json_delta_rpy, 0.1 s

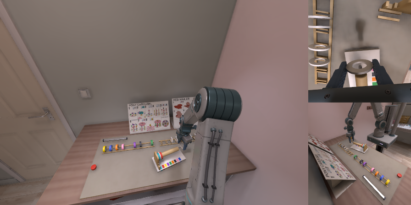R 455 -150 105, 0 0 -100, -98 -22 0, 51. Base. Camera 13 134 739, 85 -16 -50, -18 -98 0

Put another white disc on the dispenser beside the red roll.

{"arm": {"position": {"x": 0.1, "y": -0.4, "z": -2.0}, "grip": 0.43}}
